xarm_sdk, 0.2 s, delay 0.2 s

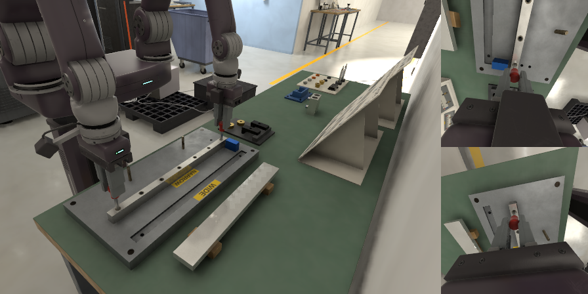R 391 -232 85, 0 0 -100, -100 -1 0, 20. L 388 150 84, 0 0 -100, -100 -1 0, 20. Base. Camera 799 -440 453, -48 69 -54, 80 60 5
right.set_servo_cartesian([390.6, -232.0, 85.0, 179.8, -0.1, -89.5])
right.set_gripper_position(184)
left.set_servo_cartesian([387.9, 150.0, 84.5, 179.9, 0.0, -89.5])
left.set_gripper_position(184)
base.move(0.0, 0.0, 0.0)

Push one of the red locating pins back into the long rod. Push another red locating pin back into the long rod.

right.set_servo_cartesian([390.1, -231.8, 71.8, 179.7, -0.1, -89.5])
right.set_gripper_position(0)
left.set_servo_cartesian([387.3, 150.1, 71.8, 179.9, -0.1, -89.5])
left.set_gripper_position(0)
base.move(0.1, 0.1, 0.0)
